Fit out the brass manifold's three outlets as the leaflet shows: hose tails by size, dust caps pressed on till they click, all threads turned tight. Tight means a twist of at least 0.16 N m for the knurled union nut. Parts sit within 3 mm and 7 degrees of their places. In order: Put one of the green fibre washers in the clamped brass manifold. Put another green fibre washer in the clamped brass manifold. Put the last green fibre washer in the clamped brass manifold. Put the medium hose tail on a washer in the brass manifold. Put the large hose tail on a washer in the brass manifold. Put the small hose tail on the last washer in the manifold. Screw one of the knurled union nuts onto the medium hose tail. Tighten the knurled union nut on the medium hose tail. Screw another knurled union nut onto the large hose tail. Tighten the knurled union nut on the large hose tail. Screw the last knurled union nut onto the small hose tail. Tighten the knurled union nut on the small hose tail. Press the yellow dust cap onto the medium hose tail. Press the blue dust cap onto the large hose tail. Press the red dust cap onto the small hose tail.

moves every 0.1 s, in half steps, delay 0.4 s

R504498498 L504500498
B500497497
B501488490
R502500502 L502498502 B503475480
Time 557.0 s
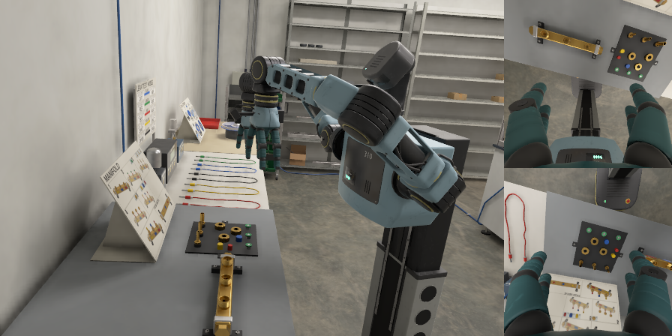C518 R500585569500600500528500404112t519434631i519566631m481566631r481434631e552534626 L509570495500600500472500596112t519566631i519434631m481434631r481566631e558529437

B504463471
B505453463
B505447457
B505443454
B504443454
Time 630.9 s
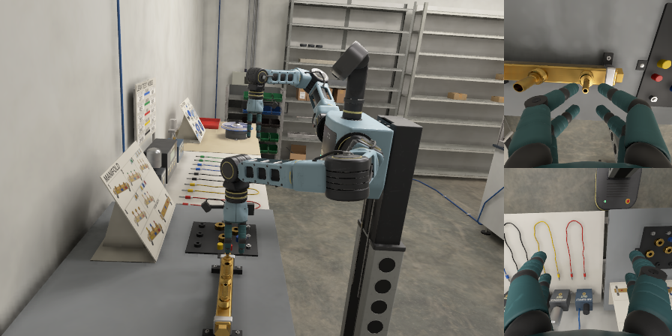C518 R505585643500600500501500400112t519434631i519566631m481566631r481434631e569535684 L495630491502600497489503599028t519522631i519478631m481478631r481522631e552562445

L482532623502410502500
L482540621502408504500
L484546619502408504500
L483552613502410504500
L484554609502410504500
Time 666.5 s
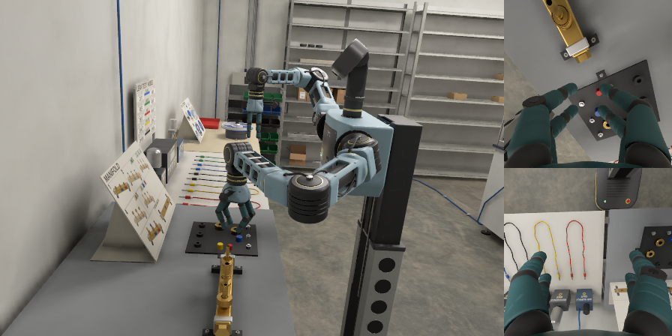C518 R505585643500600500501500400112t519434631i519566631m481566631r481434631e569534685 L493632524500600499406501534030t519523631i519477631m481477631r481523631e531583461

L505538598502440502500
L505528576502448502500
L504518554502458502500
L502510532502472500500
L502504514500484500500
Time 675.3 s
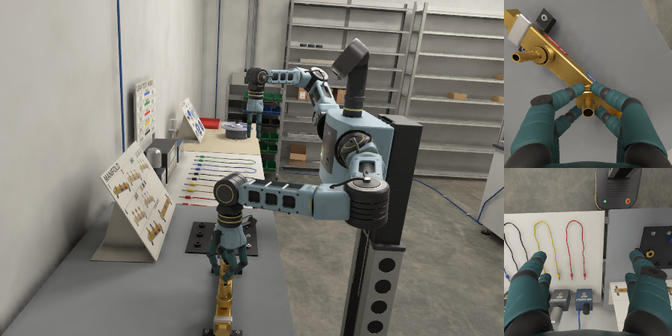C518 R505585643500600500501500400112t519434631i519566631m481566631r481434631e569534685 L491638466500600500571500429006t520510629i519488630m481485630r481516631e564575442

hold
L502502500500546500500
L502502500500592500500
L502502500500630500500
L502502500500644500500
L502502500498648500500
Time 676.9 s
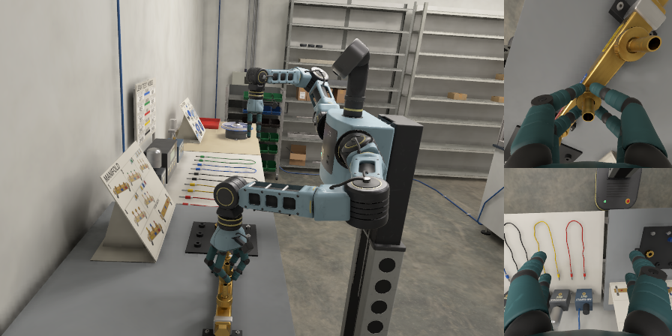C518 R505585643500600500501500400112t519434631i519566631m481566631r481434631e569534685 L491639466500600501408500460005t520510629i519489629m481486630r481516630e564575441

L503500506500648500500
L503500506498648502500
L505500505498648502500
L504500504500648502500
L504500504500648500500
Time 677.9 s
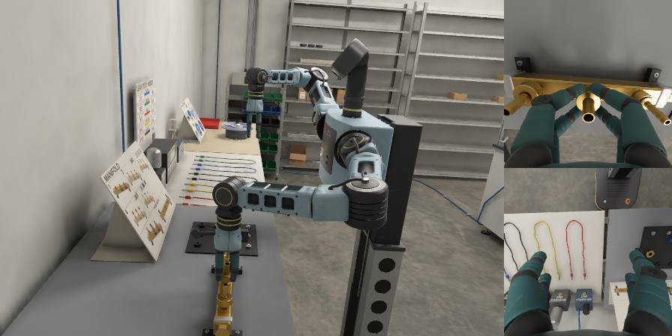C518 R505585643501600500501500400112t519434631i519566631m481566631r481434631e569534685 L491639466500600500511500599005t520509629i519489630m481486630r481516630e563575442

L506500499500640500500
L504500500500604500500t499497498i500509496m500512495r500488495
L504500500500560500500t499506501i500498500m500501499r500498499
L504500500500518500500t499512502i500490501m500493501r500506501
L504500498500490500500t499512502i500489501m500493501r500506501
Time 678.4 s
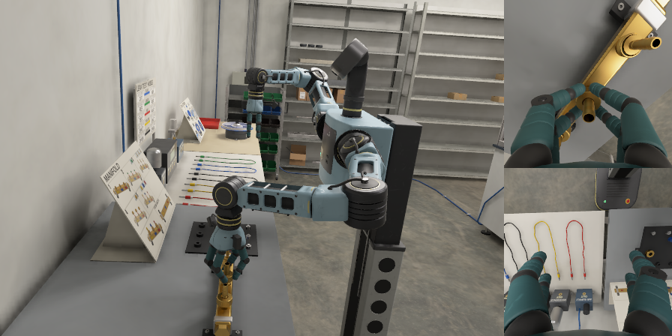C518 R505585643501600500501500400112t519434631i519566631m481566631r481434631e569534685 L491639466500600500592500540004t520509629i519489630m481485630r481516630e563575442

L504500500500446500500t499510501i500490501m500493501r500507501
L502500500502404500500t499504500i500495500m500496500r500503500
L502500502502372500500t499500500i500499500m500499500r500501500
L502500500500358500500t500499500i500501500
L502498500500354500500
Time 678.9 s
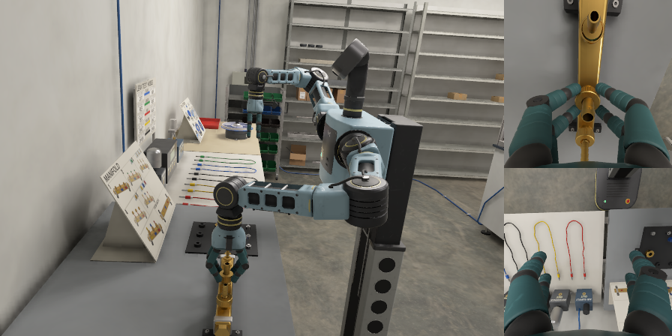C518 R505585643500600500501500400112t519434631i519566631m481566631r481434631e569534685 L491639466500600500599500511026t519521631i519479631m481479631r481521631e563574441

L502498500500354500500
L502498502500354500500
L502498502500354500500
L502498502500354500500
L502498500500354502500
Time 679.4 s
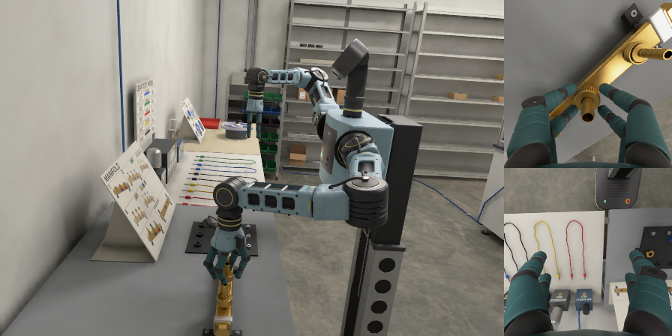C518 R505585643500600500501500400112t519434631i519566631m481566631r481434631e569534685 L491640466500600500553500585030t519523631i519477631m481477631r481523631e563575442

L502500500500354500500
L502500500500354500500
L502500502500354500500
L500498502500354500500
L502498502500354500500
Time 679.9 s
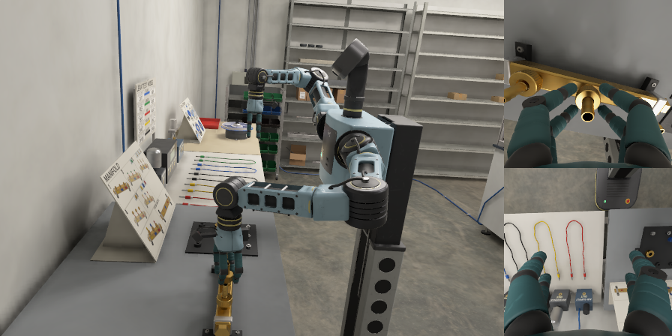C518 R505585643500600500501500400112t519434631i519566631m481566631r481434631e569534685 L491639466500600500454500589029t519523631i519477631m481477631r481523631e564575441

L502498500500354500500
L502500500500354500500
L502500500500354500500
L502500502502356500500e496496500
L502498502502356500500
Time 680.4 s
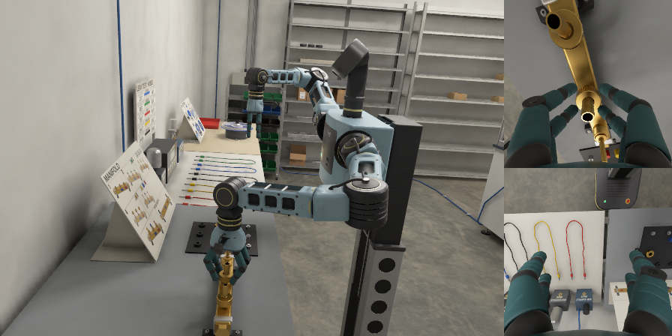C518 R505585643500600500501500400112t519434631i519566631m481566631r481434631e569534685 L491639466500600500400500505029t519523631i519477631m481477631r481523631e564575442

L502498502500354500500
L502498500500354500500m500501500
L502498500500354500500t500496499i500506498m500506498r500494498
L502498500502354500500t500496500i500504500m500505500r500496500
L502500500502354500500t500496500i500504500m500504500r500496500
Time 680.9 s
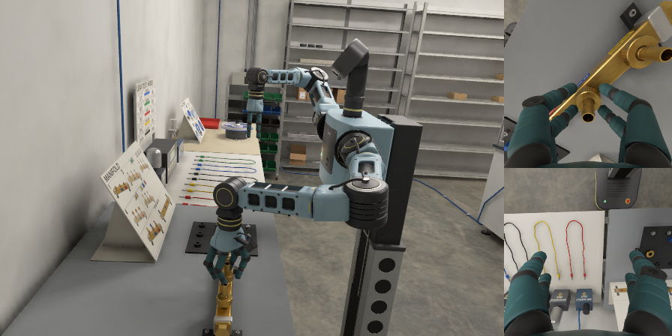C518 R505585643500600500501500400112t519434631i519566631m481566631r481434631e569534685 L491640466500600500445500417029t519523631i519477631m481477631r481523631e563575442

L502500502502362500500t500496501i500503501m500503501r500497501
L502500502500400500500t500496500i500503500m500499500r500496500
Lt500495500i500504500r500496500
L502498500500480500500t500499500i500501500m500503499r500499500
Lt500495498i500508497m500511497r500492497
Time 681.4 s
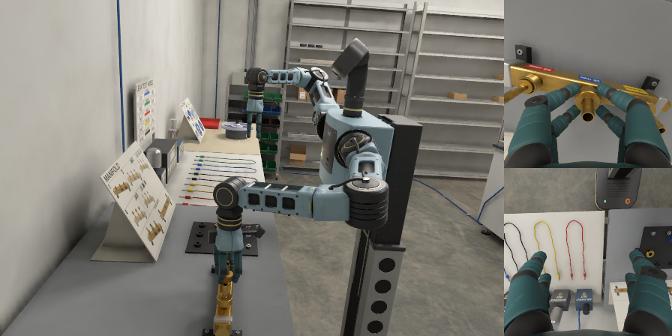C518 R505585643500600500501500400112t519434631i519566631m481566631r481434631e569534685 L491639466500600500544500410021t519519631i519482630m481482631r481519631e564575442

Lt500492497i500513495m500516495r500486495
Lt500492497i500513495m500513496r500487495
L502498500500526500500
L502498500500570500500
L502498502500612500500
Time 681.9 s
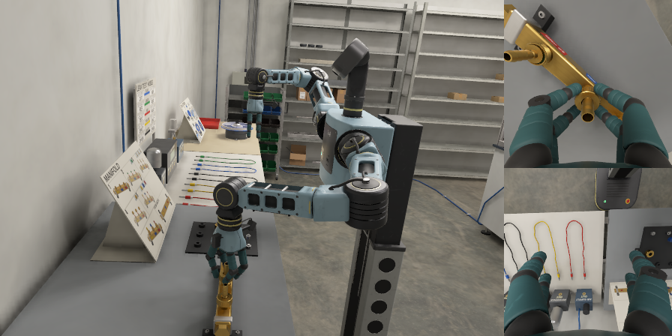C518 R505585643500600500501500400112t519434631i519566631m481566631r481434631e569534685 L491640466500600500571500430014t519515631i519485630m481484631r481516631e563575442

L502498502500636500500i500512495m500512495r500486494
L502498502500644502500t499492496i500514494m500514494r500484493
L502498502498646502500t499491496i500516493m500515493r500482492
L502498502498646502500i500517493m500516493r500482492
L502498502498646500500
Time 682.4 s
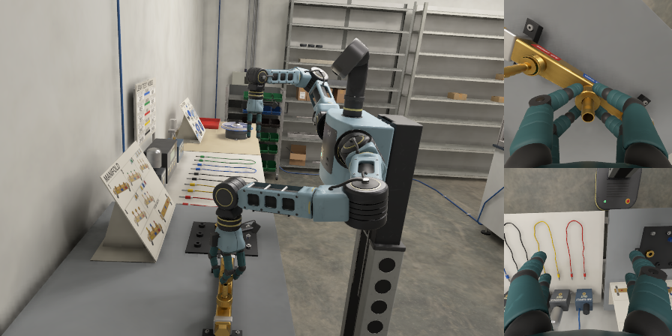C518 R505585643500600500501500400112t519434631i519566631m481566631r481434631e569534685 L491640466500600500539500408012t519513630i519485630m481485631r481515631e563576442

L502498502498646500500
L502498502500648500500e496492498
L502498502500648500500
L502496502500648500500
L502498502498646500500
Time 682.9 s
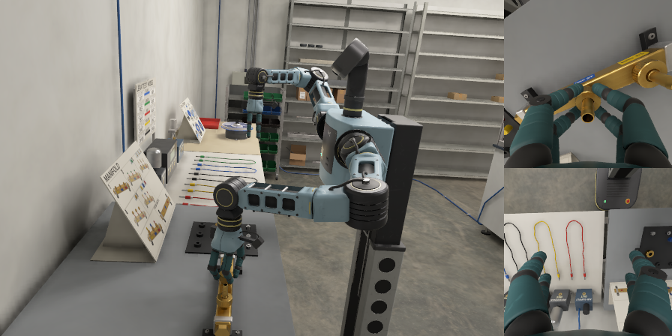C518 R505585643500600500501500400112t519434631i519566631m481566631r481434631e569534685 L491640466500600500440500420010t519513630i519486630m481486630r481515630e563576442

L502498502498646502500
L502498502498646502500
L502496502500646502500
L502498502500648500500
L502498502500648500500
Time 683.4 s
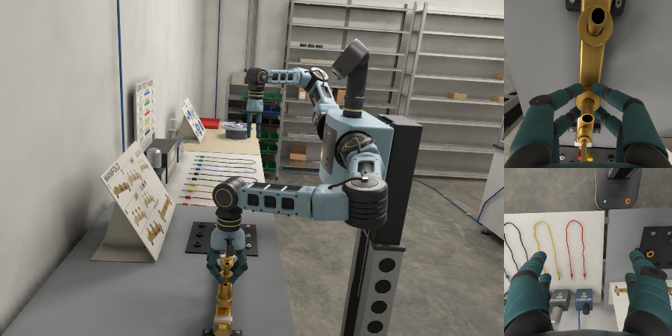C518 R505585643501600500501500400112t519434631i519566631m481566631r481434631e569534685 L491640466500600500401500511010t519513630i519486630m481486630r481514630e563575442

L504498502498648500500
L504498502500646500500
L504498502500646500500
L504496502500646500500
L504496502500646502500
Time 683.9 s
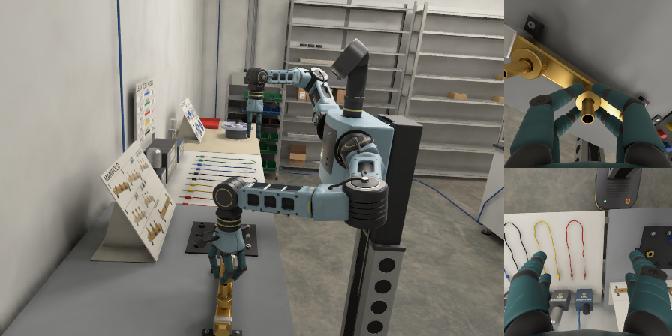C518 R505585643500600500501500400112t519434631i519566631m481566631r481434631e569534685 L491640466500600500460500592010t519513630i519486630m481486630r481514630e563575442

L504498502500646500500
L502498502500648500500
L502498502498648500500
L502498502500624500500t500496498i500508496m500508497r500491496
L504496502500580500500t500501500i500499500m500499500r500499500
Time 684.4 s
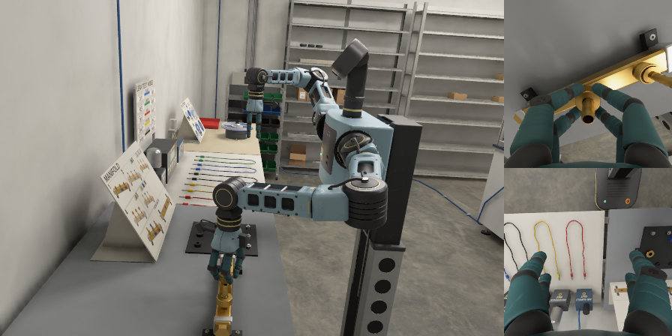C518 R505585643501600500501500400112t519434631i519566631m481566631r481434631e569534685 L491640466500600500559500581011t519513630i519486630m481486630r481514630e564575441

L502496502500536500500t500502500i500498500m500498500r500502500
L502498502500504500500t500504500i500497500m500496500r500504500
L502498500500468500500t499507500i500495500m500495500r500506500
L502498500500422500500t499508501i500494500m500494500r500507500
L502498500500384500500t499505501m500494500r500504500
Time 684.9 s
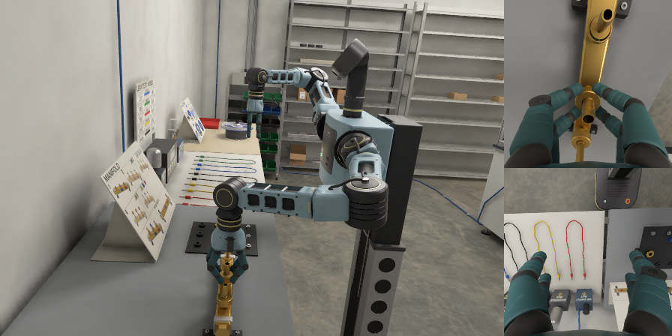C518 R505585643500600500501500400112t519434631i519566631m481566631r481434631e569534685 L491640466500600500600500509014t520514630i519484630m481484630r481515630e563575442

L502498502500364500500m500497501
L502500502500356500500m500500501
L502500502500356500500
L502500500500354500500e498492498
L502498500500354502500i500501501
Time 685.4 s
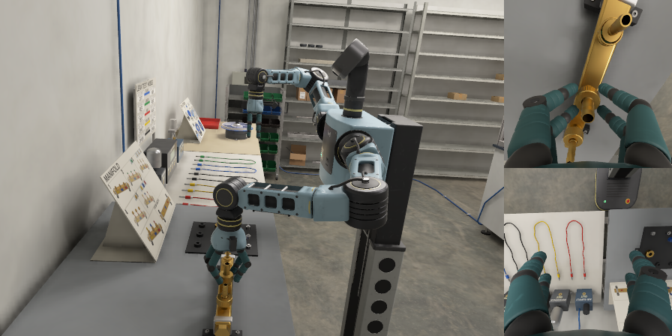C518 R505585643500600500501500400112t519434631i519566631m481566631r481434631e569534685 L491640466500600500587500549029t519522631i519478631m481477631r481523631e563575442

L502498500500354502500
L502498500500354500500
L502498500500354500500
L502498500500354500500
L502500502500354500500
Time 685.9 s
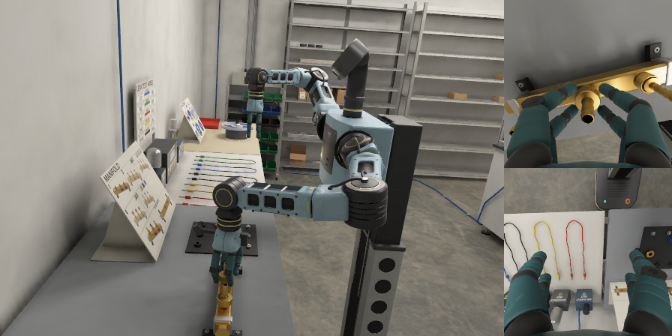C518 R505585643500600500501500400112t519434631i519566631m481566631r481434631e569534685 L491640466500600500503500600029t518523631i519477631m481478631r481523631e563575442

L502500502500356500500
L502498502500356500500
L502498500500354500500
L502498500500354500500
L502500500500354500500
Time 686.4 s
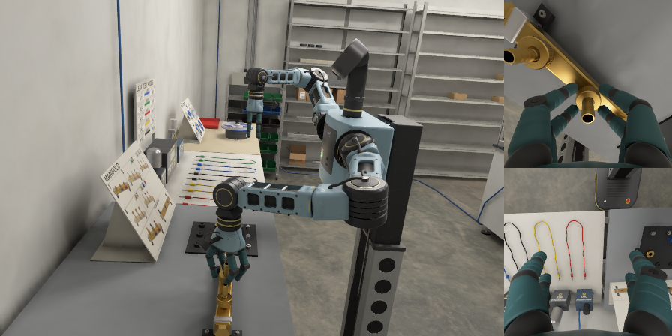C518 R505585643500600500501500400112t519434631i519566631m481566631r481434631e569534685 L491640466500600500415500553029t518523631i519478632m481478631r481523631e563575442

L502500502500354500500
L502500502500354500500
L502498502502354500500
L502498500502356502500
L502498500500354502500t500499500i500504499m500504499r500498500
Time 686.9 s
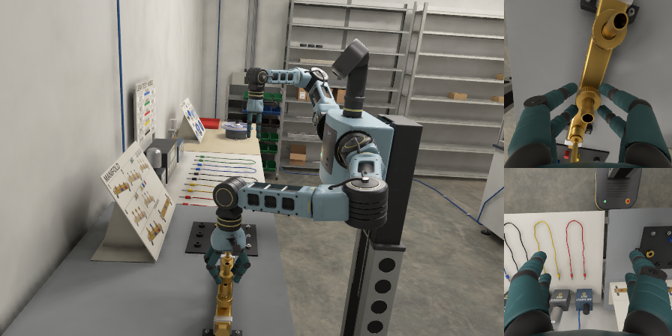C518 R505585643500600500501500400112t519434631i519566631m481566631r481434631e569534685 L491640466500600500411500455028t518523631i519478632m481478631r481523631e563575442

L502498500500354500500t500494499i500511497m500510497r500492498
L502498502500354500500t500496501i500506500m500506500r500496501
L502500502502354500500t500496501i500504501m500501501r500497501
L502500500502380500500t500496500i500497501m500497501r500503501
L502500500502424500500t500494500
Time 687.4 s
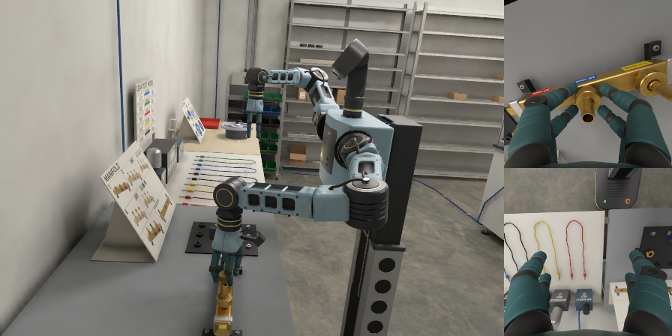C518 R505585643500600500501500400112t519434631i519566631m481566631r481434631e569534685 L491640466499600500494500400026t518522631i519480631m481480631r481522630e564575442

L502498500500466500500t500496500
Lt500495498i500510497m500509497r500491498
Lt500492496i500516495m500516495r500485496
Lt500495497i500511497m500511497r500490497
L502498500500508500500t500494497i500510496m500511496r500490496
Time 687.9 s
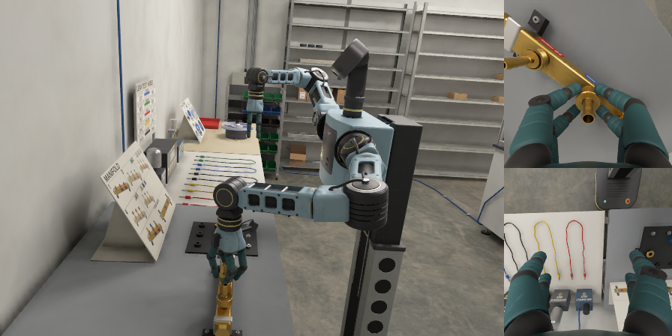C518 R505585643500600500501500400112t519434631i519566631m481566631r481434631e569534685 L491640466500600500570500428017t518515632i519482631m481480631r481520631e564576442

L502498500500546500500t500493497i500511496m500512496r500488496
L502498500500590500500
L502498500500626500500i500512495m500513495e496496500
L502498500500642500500t499493497i500514494m500515494r500486495
L502498500500646500500t499491497i500516493m500516493r500484494
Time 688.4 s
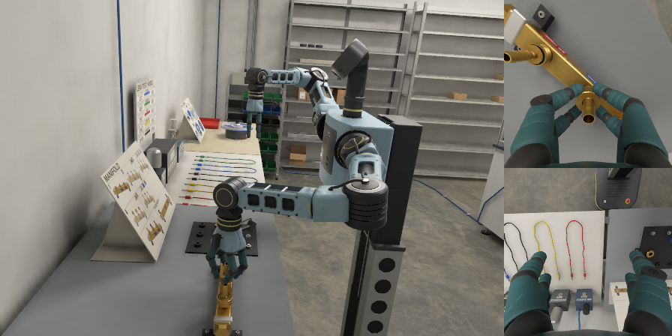C518 R505585643501600500501500400112t519434631i519566631m481566631r481434631e569534685 L491640466500600500570500428010t519513630i519487630m481484631r481516630e563576442

L502498500500648500500t499490496i500518492m500518492r500483493
L502498500498646500500
L502498500498646502500
L502498500498646502500
L502498500500648500500
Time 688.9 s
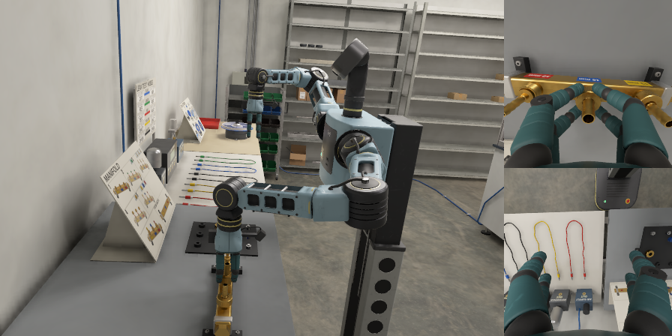C518 R505585643500600500501500400112t519434631i519566631m481566631r481434631e569534685 L491640466500600500488500401009t519513630i519487630m481485630r481515630e563575442

L502498502500648500500
L502498502500648500500
L502498502500646502500
L502498502498646502500
L502498502498646502500
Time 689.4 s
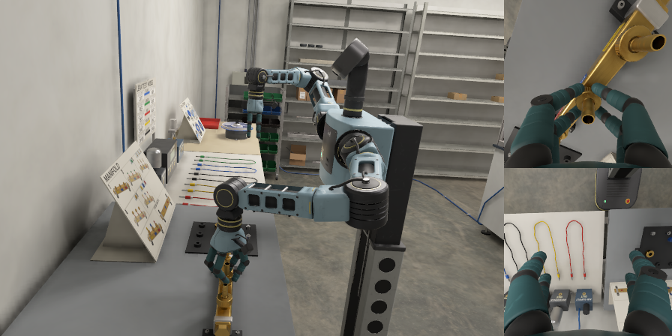C518 R505585643500600500501500400112t519434631i519566631m481566631r481434631e569534685 L491640466500600500408500460009t519512630i519488630m481485630r481515630e563576442

L502498502498648500500
L502498502498648500500
L502498504500648500500e496492498
L502498504500646500500
L504498502500646500500
